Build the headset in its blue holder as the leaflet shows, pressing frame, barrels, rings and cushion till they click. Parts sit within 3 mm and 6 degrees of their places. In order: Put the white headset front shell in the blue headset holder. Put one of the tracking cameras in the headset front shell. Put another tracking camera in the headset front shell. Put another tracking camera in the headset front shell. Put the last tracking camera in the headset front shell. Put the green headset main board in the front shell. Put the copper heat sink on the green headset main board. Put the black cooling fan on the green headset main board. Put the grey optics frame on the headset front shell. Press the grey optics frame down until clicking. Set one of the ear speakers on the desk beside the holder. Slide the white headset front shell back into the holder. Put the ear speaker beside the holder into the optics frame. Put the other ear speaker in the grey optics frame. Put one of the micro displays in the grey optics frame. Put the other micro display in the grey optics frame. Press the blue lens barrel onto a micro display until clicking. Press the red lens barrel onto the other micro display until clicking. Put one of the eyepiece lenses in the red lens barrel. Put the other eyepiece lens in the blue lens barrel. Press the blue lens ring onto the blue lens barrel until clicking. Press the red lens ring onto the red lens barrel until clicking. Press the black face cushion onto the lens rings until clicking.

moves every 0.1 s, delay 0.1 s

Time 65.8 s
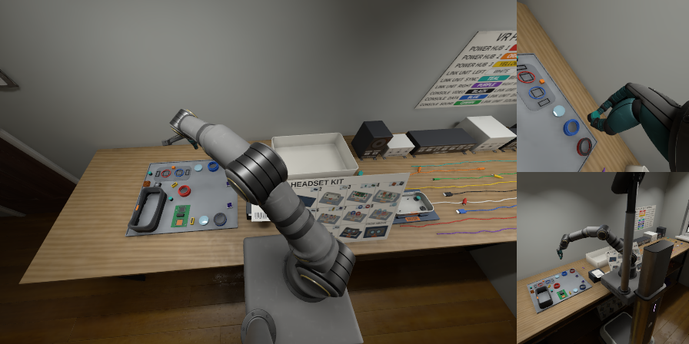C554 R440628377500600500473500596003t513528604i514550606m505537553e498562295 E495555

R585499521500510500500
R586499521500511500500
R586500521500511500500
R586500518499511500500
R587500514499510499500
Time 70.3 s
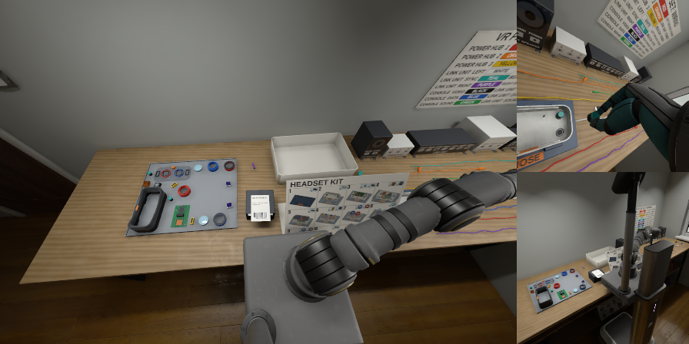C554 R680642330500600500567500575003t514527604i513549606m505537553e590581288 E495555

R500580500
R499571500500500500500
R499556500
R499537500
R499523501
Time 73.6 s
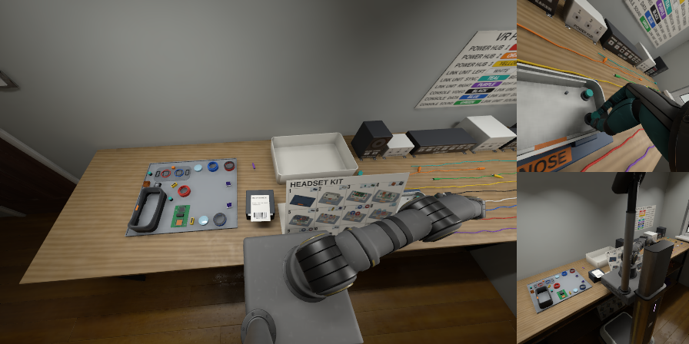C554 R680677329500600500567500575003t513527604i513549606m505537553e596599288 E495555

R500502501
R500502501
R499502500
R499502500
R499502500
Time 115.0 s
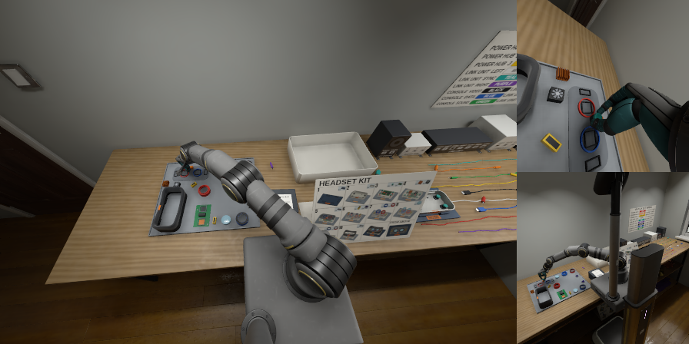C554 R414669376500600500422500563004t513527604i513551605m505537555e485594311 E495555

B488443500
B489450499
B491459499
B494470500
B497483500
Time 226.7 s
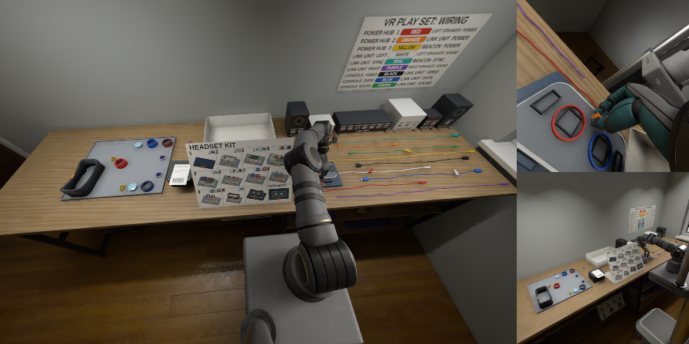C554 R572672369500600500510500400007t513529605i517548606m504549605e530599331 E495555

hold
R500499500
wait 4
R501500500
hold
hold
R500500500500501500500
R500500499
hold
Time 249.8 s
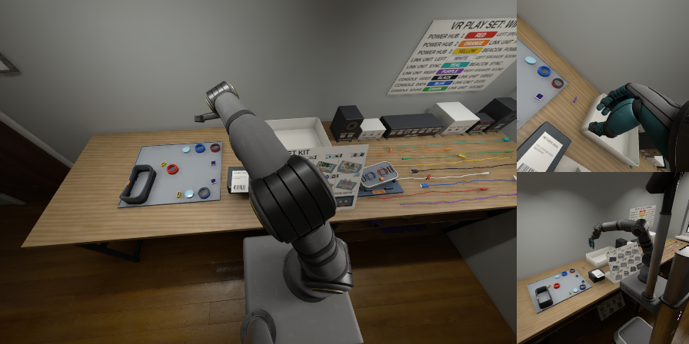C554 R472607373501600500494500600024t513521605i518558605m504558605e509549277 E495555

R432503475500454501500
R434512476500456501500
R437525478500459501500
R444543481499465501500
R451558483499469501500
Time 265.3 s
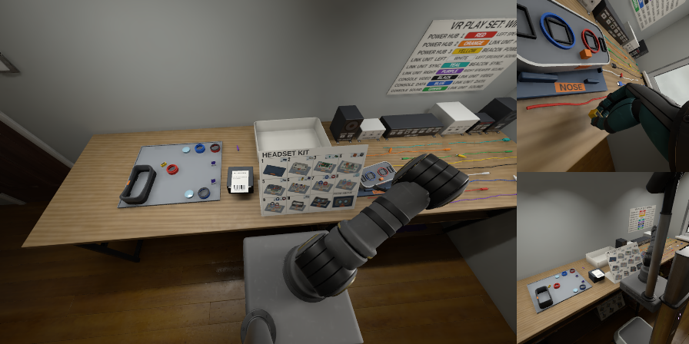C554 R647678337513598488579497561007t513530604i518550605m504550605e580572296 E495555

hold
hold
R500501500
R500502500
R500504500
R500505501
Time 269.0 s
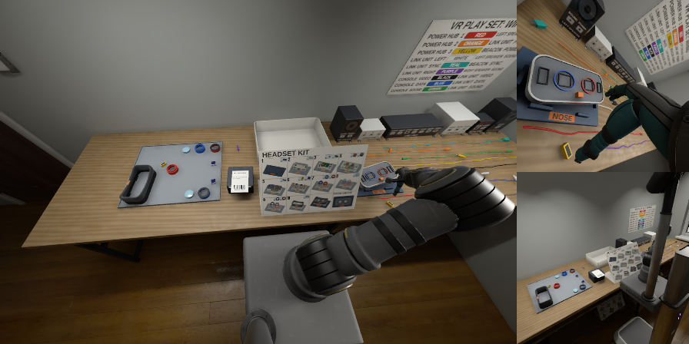C554 R644659350515599499542494591081t512482600i518597600m503598600e582566284 E495555

R492499539506455503500t501499499i500501499
R493507537505455504500t502499499
R493513535505457504500
R494519528504467503500
R494521522503478502500
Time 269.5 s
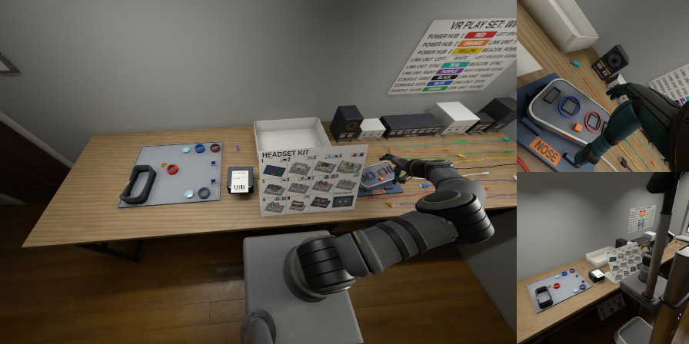C554 R641660365507599513484488598081t512479598i518599598m503600599e593582283 E495555

R496518514
R497514508
R499508504500498500500
hold
hold
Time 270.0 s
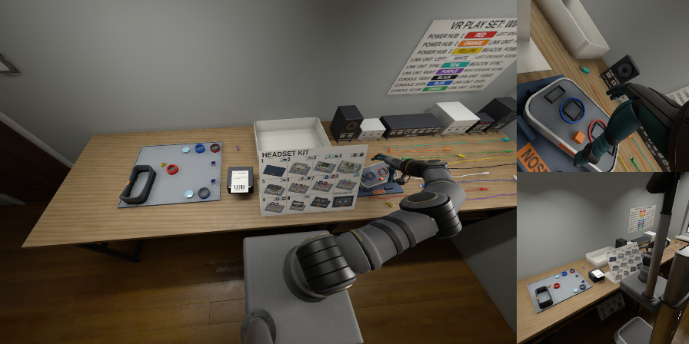C554 R640666370503599516471486595081t513479598i518599598m503600599e595595289 E495555

hold
hold
R499506500
R499512501
R499517501
R499518501
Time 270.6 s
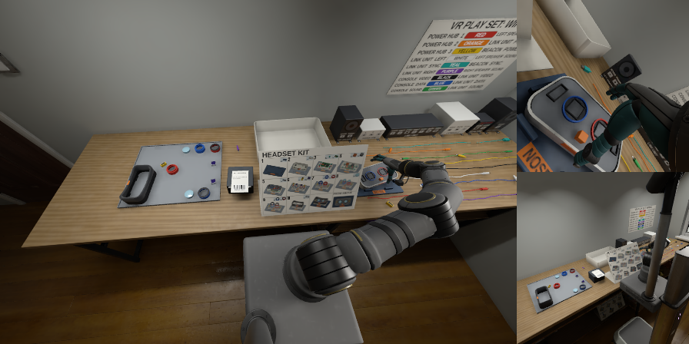C554 R640668370503599515470486595081t513479598i518599598m503600599e595596289 E495555

R499519501
R499518501
R499513501
hold
R500503500
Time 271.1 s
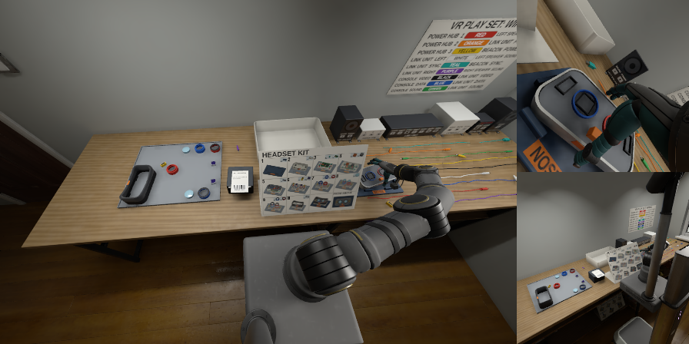C554 R639675370503599515470486595081t513479598i518599598m503600599e595601290 E495555

R500501500
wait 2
Rt500503501i500497502m500497502
Rt500505502i500494503m500495503
Ri500494503m500495503
Rt500503502i500495503m500495503
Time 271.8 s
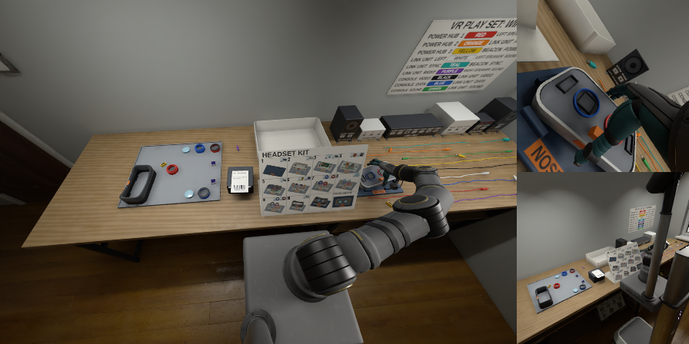C554 R640675370503599515470486595081t513482599i518597600m503597601e595602290 E495555

Rm500495503
Ri500502499m500495502
Rt500498499m500494501
Rt500503501i500495502m500498500
Rt500512503i500489504m500496500
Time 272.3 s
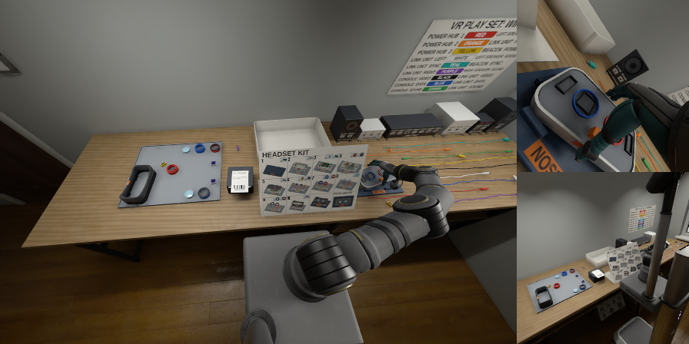C554 R639675370503599515470486595081t513484600i518595601m503591604e595602290 E495555

Rt500519505i499484505m500493501
Rt500519504i499485504m500491501
Rt500519504i499484505m500489502
hold
hold
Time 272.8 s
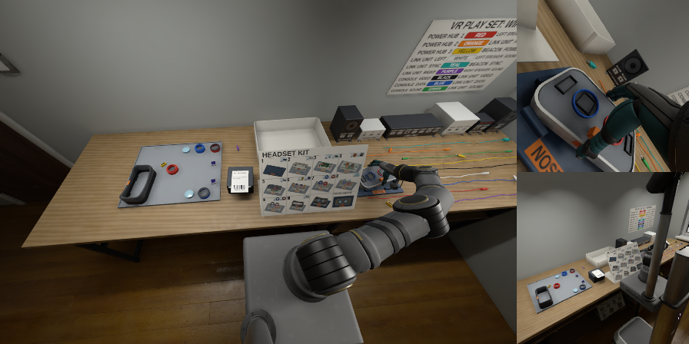C554 R640675370503599515470486595081t513487601i518592603m503590605e595602291 E495555

Rm500490501
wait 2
R500500502497500500500
R500498503495500501500
R500497503492501501500
R500496504491501502500
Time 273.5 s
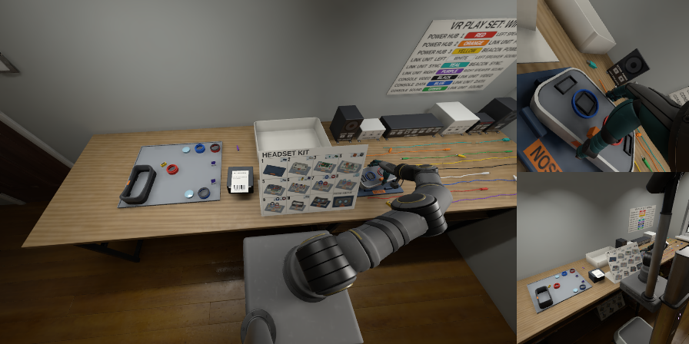C554 R640674370503599513470488595081t513486602i518592603m503590605e595602292 E495555

R500495503491502502500
R500494502491504502500
R500495499493509501500
R499496496496513501500
R498497494498515500500
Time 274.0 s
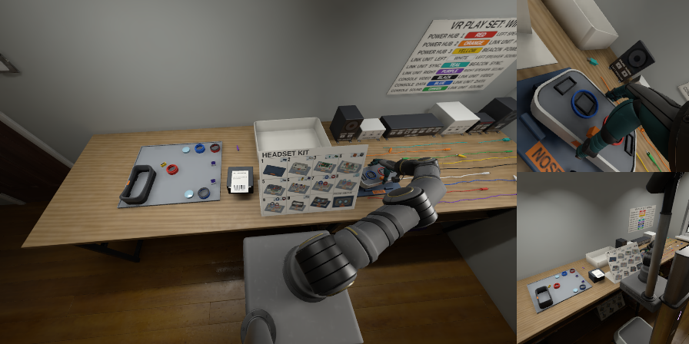C554 R640673370500600502476499597081t513487602i518592603m503590605e592603296 E495555

R498498492500515500500
R499498494500511500500t499518503i500484504
hold
hold
R499499500
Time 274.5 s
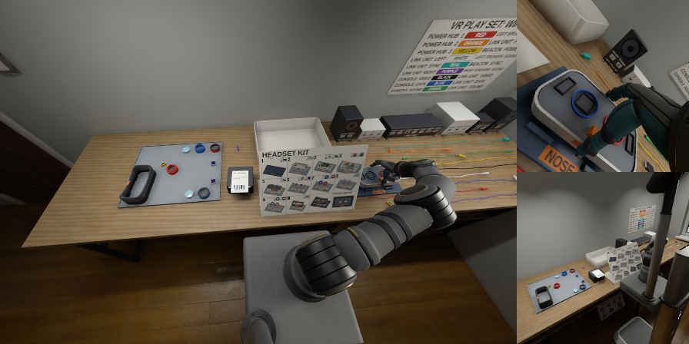C554 R639673368500600501491499600081t513487602i518592603m503591605e593594293 E495555

Rt498516503m501488502
hold
hold
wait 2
R500498500500500501500
R501497498499499504500
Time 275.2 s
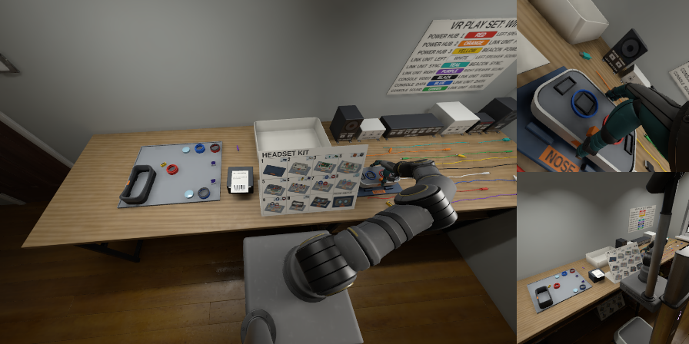C554 R639673368500600501492499600081t513487602i518592603m504591605e593594293 E495555

R501498498498499505500
R501500498
R500502499
R500503499
R499503500
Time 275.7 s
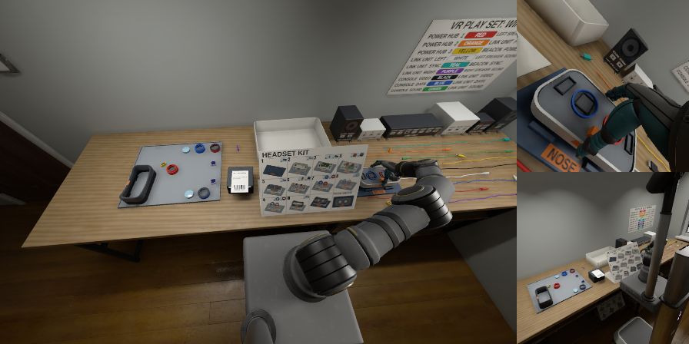C554 R639673367496600499491500600081t513487602i518592603m504591605e593596294 E495555

R500503500
R500503500
R500503500
R499504500
R499504500
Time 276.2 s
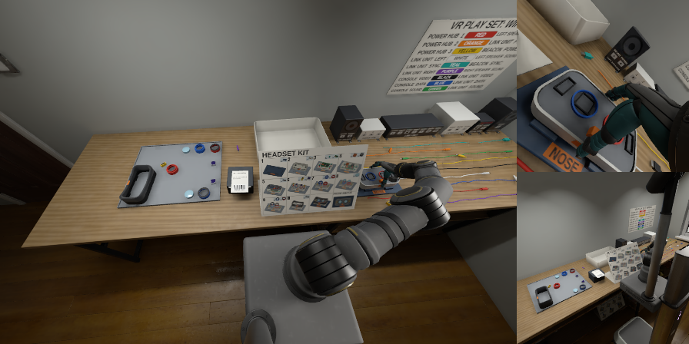C554 R640675367496600499491500600081t513487602i518592603m504591605e593598294 E495555

R499504500
R500503500
R500504501
R500504501t499515502m500487501
hold
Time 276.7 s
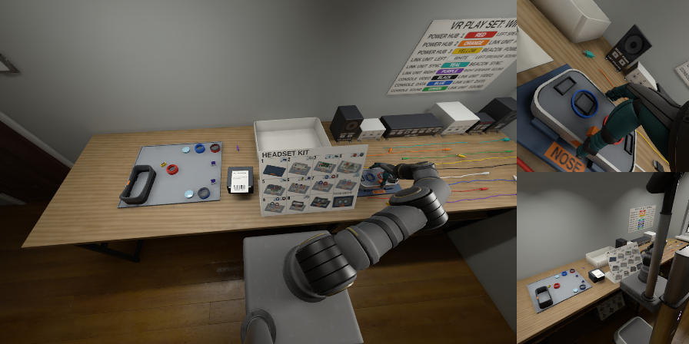C554 R639676367495600499491500600081t513487602i518592603m504591605e593599294 E495555

R499501500
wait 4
Rt499507501i499491503m500493501
Rt500499500i500499500m500499500
R500498501i500501500m500501500
Rt500499500i500501499m500502499
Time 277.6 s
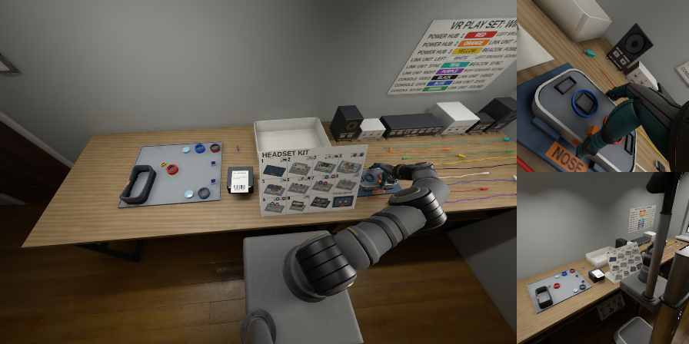C554 R639677367496600499491501600081t513486602i518593602m503592605e593599294 E495555

R500497500t500501500i500502498m500503498
R500496500t500499500i500502498m500503498
R499494500t500493496i500511492m500507495
R499490500t498492495i500511491
R499483500t500496497i500507494m500502498
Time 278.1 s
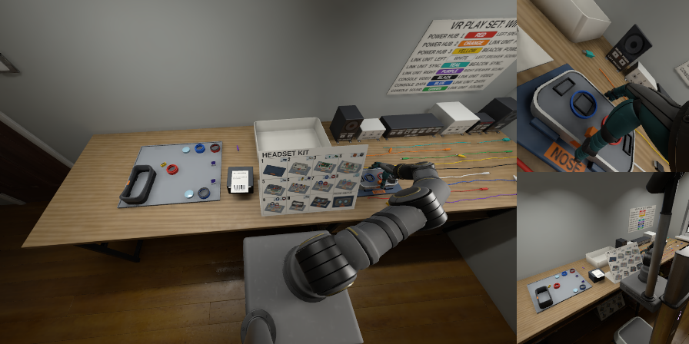C554 R640676367496600499491500600081t513482600i518596601m503597602e593599294 E495555

R499477500t500500499i500499499
R500480500t500502501i500496503
R500487500i500496503
Ri500497502
hold
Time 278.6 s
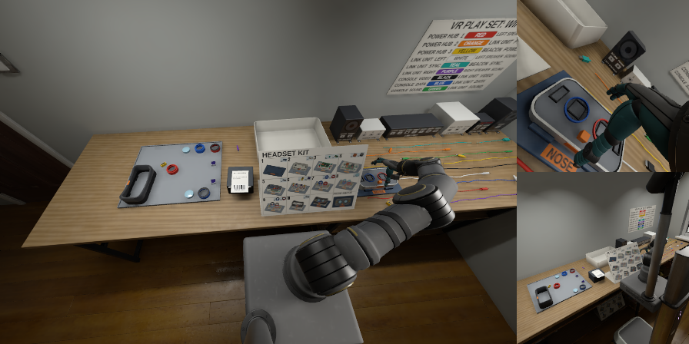C554 R639670367496600499491500600081t512479598i518600598m503599600e593594293 E495555

hold
hold
R504498488500513499500t500505502i500494503m500495503
R509496474500527499500t500510505i500488506m500489506
R512495462500538498500t500510505i500488506m500488505
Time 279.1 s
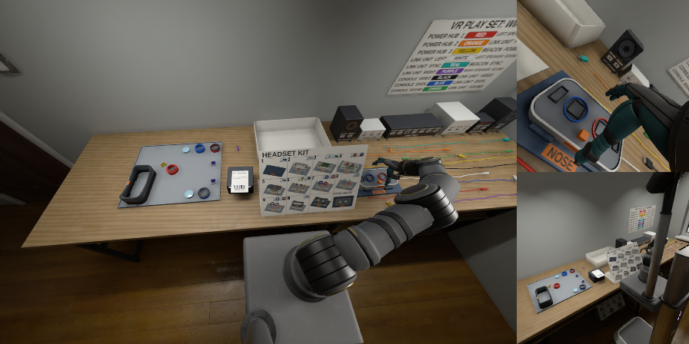C554 R640669366496600499497501600081t512482600i518595601m503596601e592593293 E495555

R513496456500542498500i500490503m500488502
R513500454500544498500t501509502i500491501m500489500
R513505453500544498500t501511501i500489500m500488500
R512511454499544498500i500488500m500487500
R510516457499543498500t500509500i500487500m500487500
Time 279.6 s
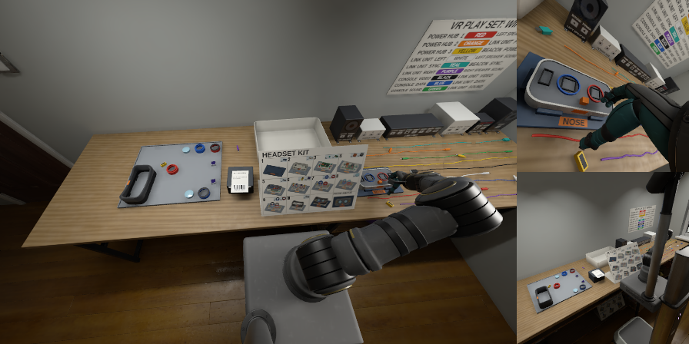C554 R645669349498600501551500586066t513498605i518577605m503577605e589576284 E495555

R508519464499534499500t499511500i500488500m500488500
R506520472499523499500t500512500i500488500m500488500
R504518482t500511500i500495500m500495500
R502514490t500511500i500495500m500495500
Rt500500499i500498500m500499500
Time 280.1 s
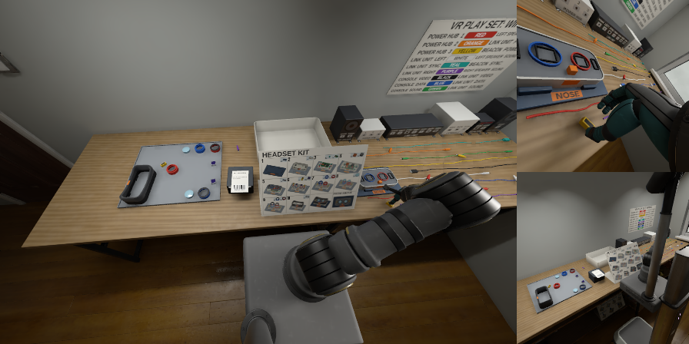C554 R648676337500600501579500562035t513513605i518561605m503561605e586572287 E495555

R500504499t500506499i500493499m500496500
Rt500503500i500498500m500498500
hold
Rt500500501i500501500
Rt501508499i500494499m500497500
Rt500502500i500501500m500500501
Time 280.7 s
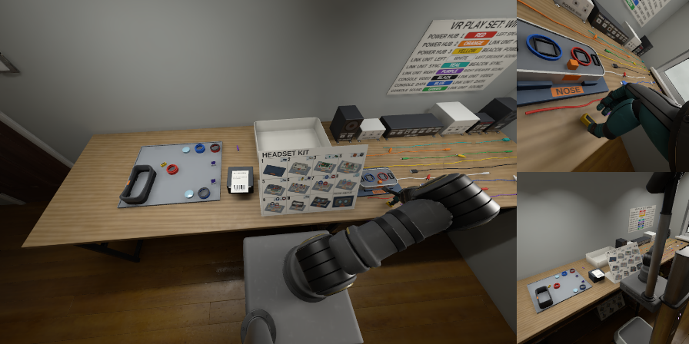C554 R648678336500600500579500561026t513519605i518557605m503558605e587573286 E495555

Ri500502500m500501500
hold
hold
R499505501500501500500
R499511501
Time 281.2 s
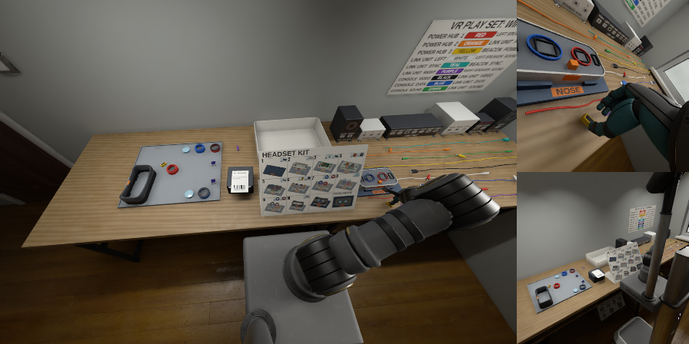C554 R648678336500600500579500561024t513521604i518558605m503558605e587573286 E495555

R499516501500502500500
R499517501
R499512501
R499507501500501499500
hold
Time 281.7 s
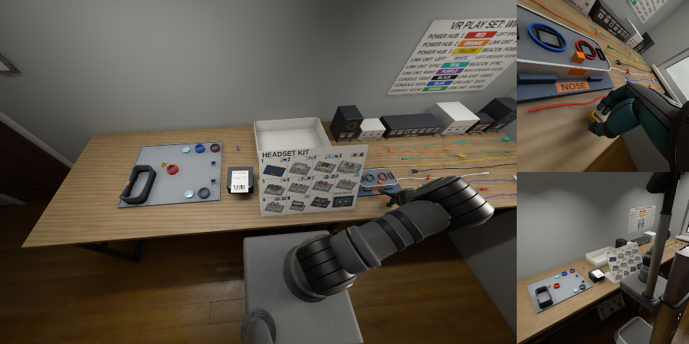C554 R648683337500600500580500560024t513521604i518558605m503558605e588577287 E495555

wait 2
R500500500
Rt500503500i500499500m500498500
Rt500505500i500497500m500495500
hold
Rt500504500i500497500m500495500
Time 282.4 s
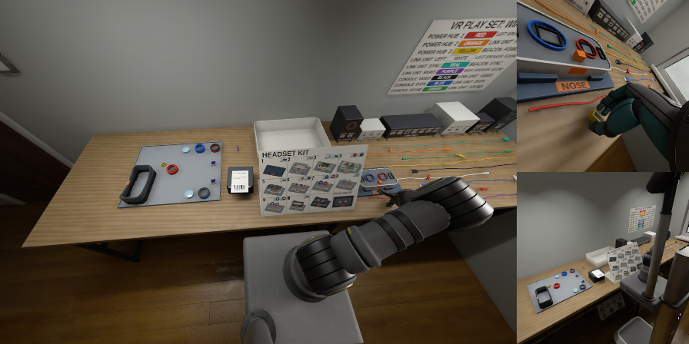C554 R648684337501600500581499559021t513523605i518557605m503556605e589577287 E495555

Rt500504500i500497500m500495500
Rt500504500i500497500m500495500
Rt499504500i500496500m500495500
Rt499501500i500496500m500499500
Rt499499500m500501500
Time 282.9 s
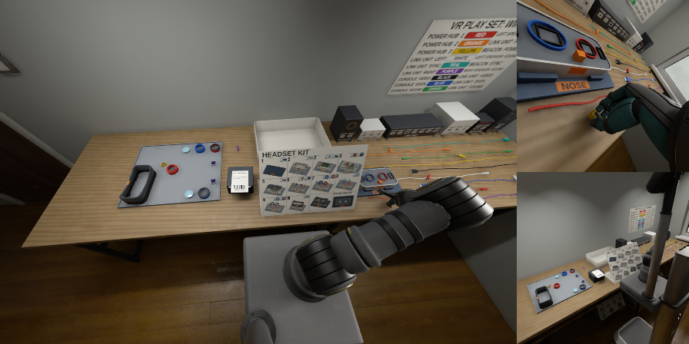C554 R648684337501600500581499559010t513528605i518552605m503549606e589577287 E495555

Rt500505498i500499499m500498499
Rt501511497i500497499m500496499
Rt502516495i500494498m500494498
hold
Ri499492497m501494497
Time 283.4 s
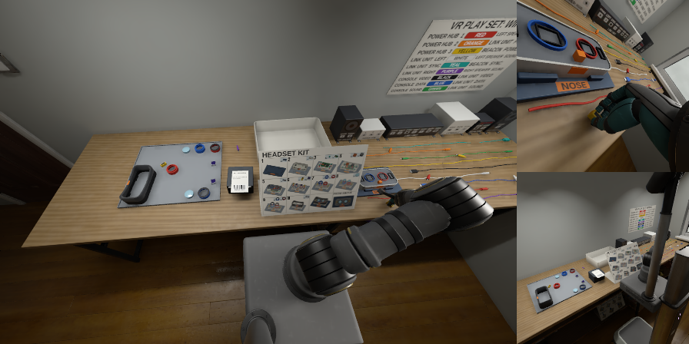C554 R648684337501600500581499559008t513530604i518551605m503549606e589577287 E495555

hold
hold
R500493501
R500483501
R501463505
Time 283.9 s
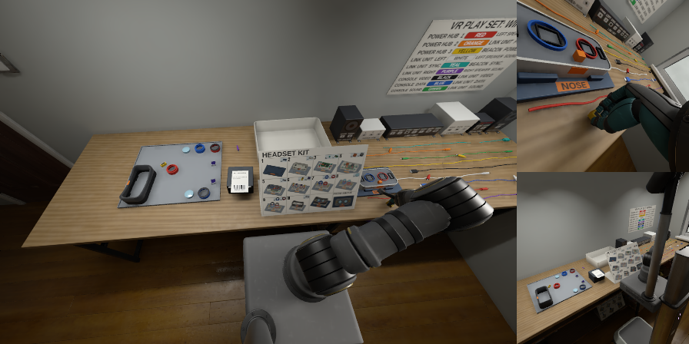C554 R648683337501600500581499559007t514530604i517551605m504549605e588577287 E495555

R503447512500502501500
R508449530500509501500
R515463550500517501500
R520483567500523500500
R522496576500525499500
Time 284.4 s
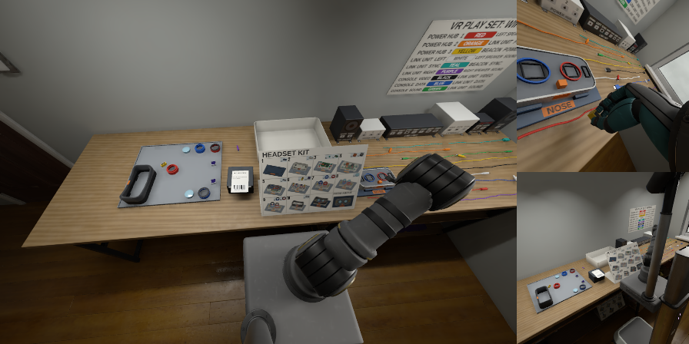C554 R650669343499600500585501553007t514530604i517551605m504549605e578571298 E495555

R517504571500522498500
R511508559500517497500
R504509541500511498500
R502508525500507498500
R500505513t500513496
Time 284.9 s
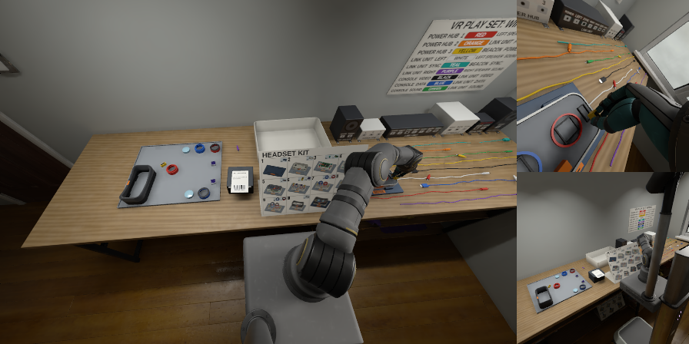C554 R658669366499600501596501528007t514530604i517551605m504549605e569595320 E495555

hold
hold
hold
hold
hold
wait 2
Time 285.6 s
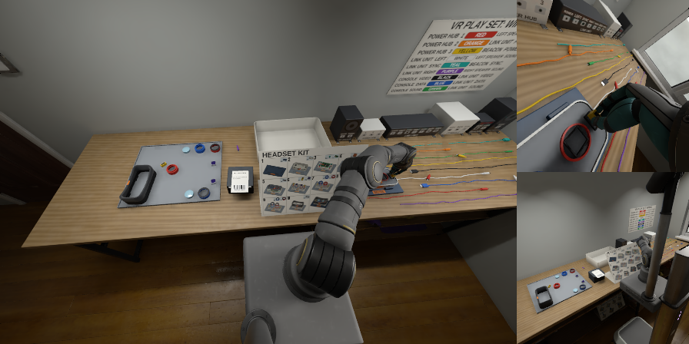C554 R658671369500600501597499525007t514530605i517551605m504549605e569600321 E495555

hold
R500500500
R499501500
R499502499500499500500
R500502499
hold
R501502500
R501502500
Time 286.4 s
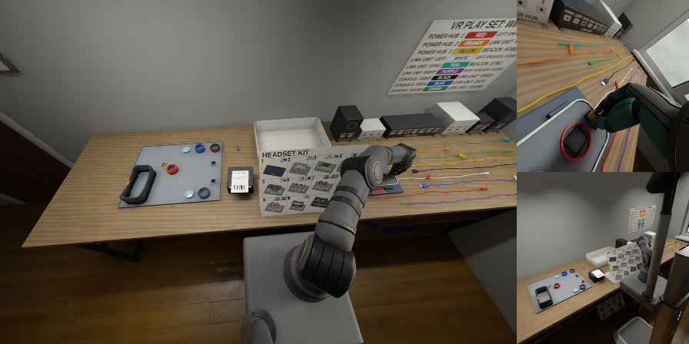C554 R658671369500600501597499525007t514530605i517551605m504549605e569599321 E495555

R501502499
R501502499
hold
R500502500
R500502501
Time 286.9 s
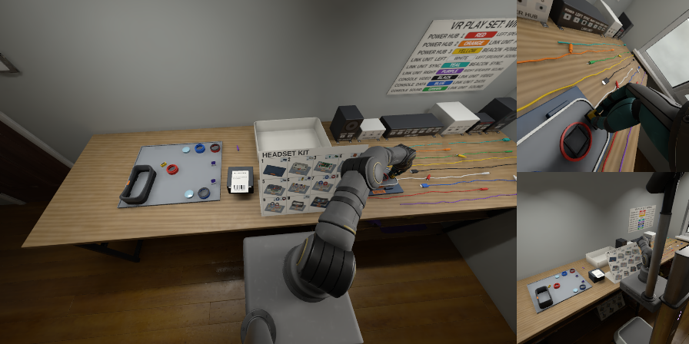C554 R658672369500600501597500525007t514530605i517551605m504549605e570600321 E495555

R500503501
R500503500
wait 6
Rt500507498i500497499m500497499
R500500500t501500500i500499500m500499500
Rt500499500i500501500m500501500
R499499500t500499500i500502500m500502500
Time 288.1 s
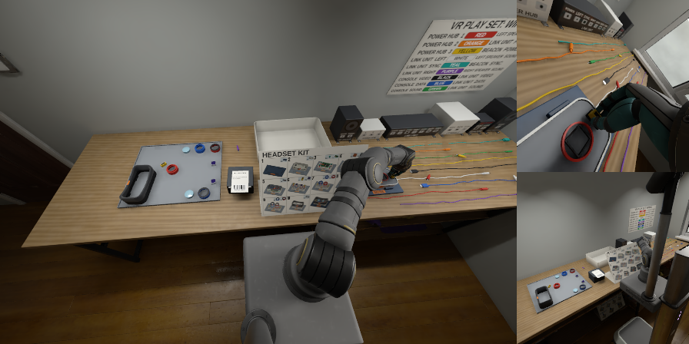C554 R659673369500600501597499525010t514528605i517552605m504549606e570601321 E495555

R499498500t499498500i500502500m500503500
R499496501t500497500i500503500m500503500
R500494501t499491499i500508500m500508499
R499488501t499487499i500514500m500513499
R494469504t499488499m500512500
R486450509t500492500i500506500
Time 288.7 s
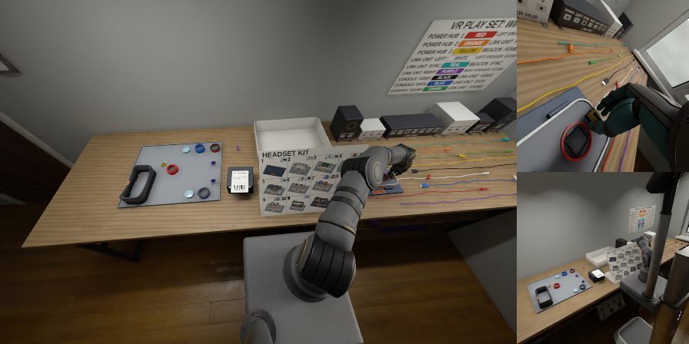C554 R658672369500600501597500525026t513520604i517561605m504558605e570600321 E495555

R471443518500498500500i500501500
R455448528500496501500i500499500
R443457536499495500500
R436465541499495500500
R433470543499495500500
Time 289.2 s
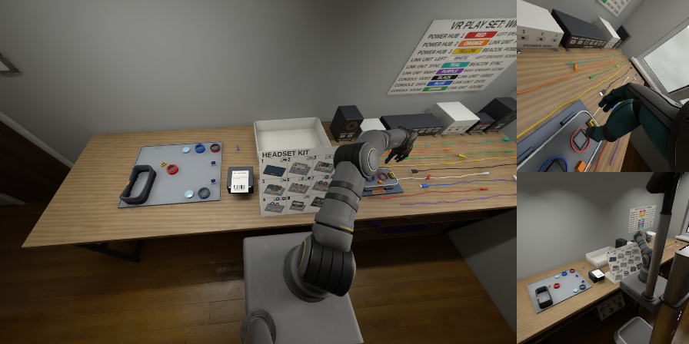C554 R647653377500600501596499528041t513512604i517566605m504566605e559587323 E495555

R432472543500494501500
R432473543500494501500
R431473543500494500500
R429476540500494500500
R426480537500494500500
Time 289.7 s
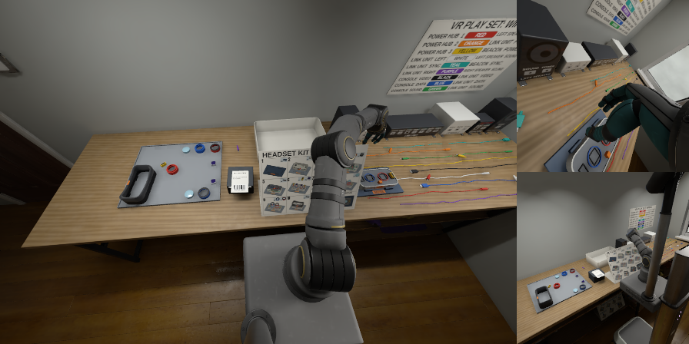C554 R621642394500600501593500536041t513512604i517566605m504566605e544582326 E495555

R423486530500494500500
R420490525500494500500
R418495520500494500500
R417498517500494501500e456499493
R416499515499494501500
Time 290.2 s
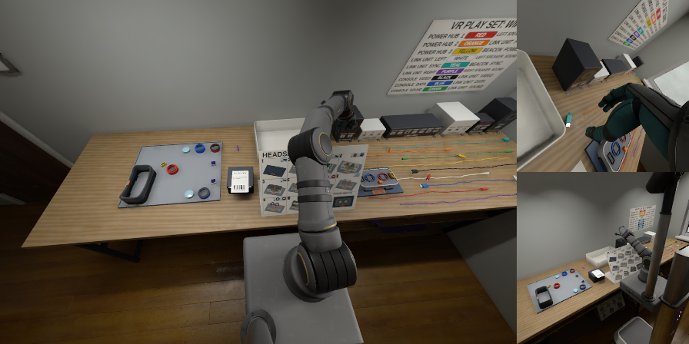C554 R591636406501600501590499543041t513512604i517566605m504566605e528580325 E495555

R416500515499493501500
R416500513499493500500
R416500511500493500500
R416500505500494500500
R416499498500494500500
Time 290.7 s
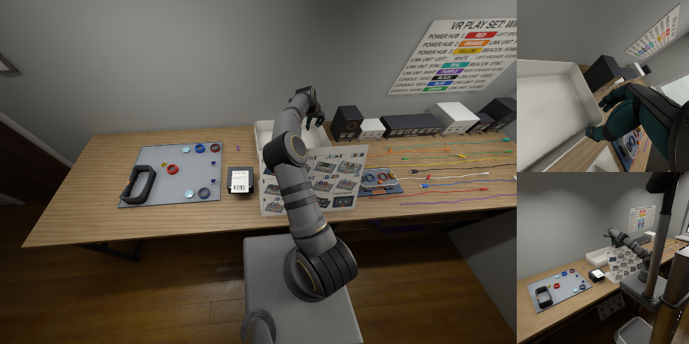C554 R559636412500600500586500551041t513512604i517566605m504566605e513581322 E495555

R416500491500494500500
R416500486500493501500
R417500483500493501500
R417499482500493501500e467503477
R418500481500494500500
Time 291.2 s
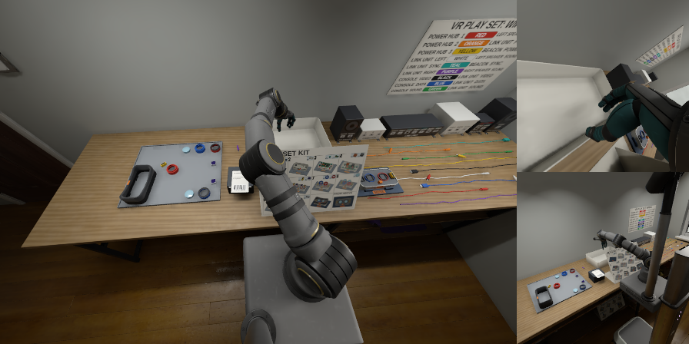C554 R526636410500600501581499558041t513512604i517566605m504566605e500580314 E495555

R418501479499494500500
R420504475500494500500
R422506470500493500500
R425510463500493500500
R428513458499493500500
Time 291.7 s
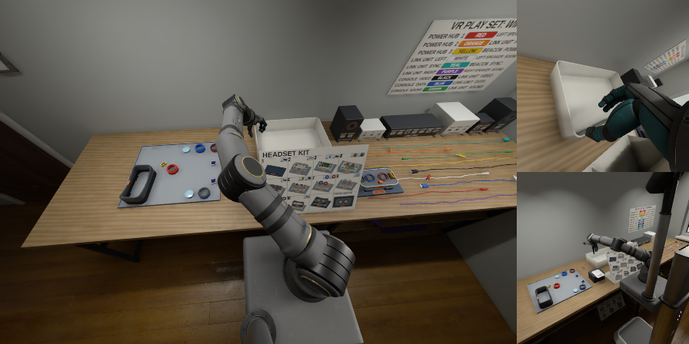C554 R494637401500600501576499565041t513512604i517566605m504566605e488582305 E495555

R431515455499493500500
R432516453499493501500
R433517452500493501500
R435519453500493500500
R441530458500494500500
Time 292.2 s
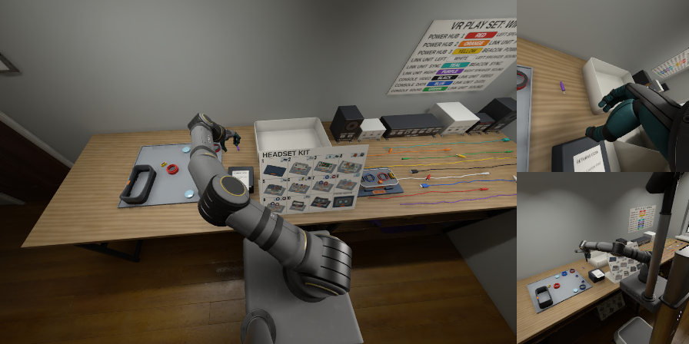C554 R466643385500600501570499572041t513512604i517566605m504566605e480584292 E495555

R451539465
R467534476499497500500
hold
R494509494
R499503498500500501500
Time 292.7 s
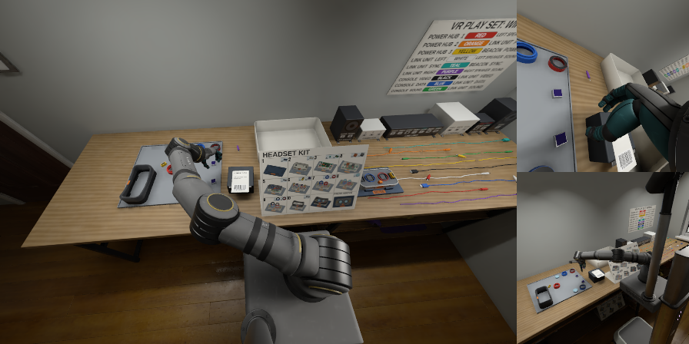C554 R448654372501600500565499576041t513512604i517566605m504566605e475591286 E495555

R500501500
hold
B500501500
B502506500
B506515500
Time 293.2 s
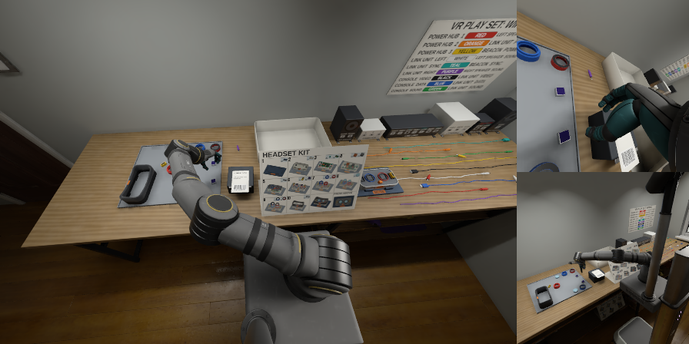C554 R447655372500600500565500576041t513512604i517566605m504566605e475591286 E495555

B511526500
B515536500
B518545500
B520552500
B523557500
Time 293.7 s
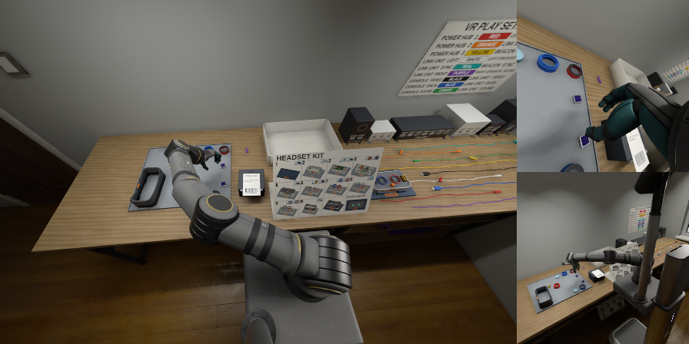C554 R447655372500600500565500576041t513512604i517566605m504566605e474591286 E495555

B524561500
B525562501
B524561501
B523558500
B521553500
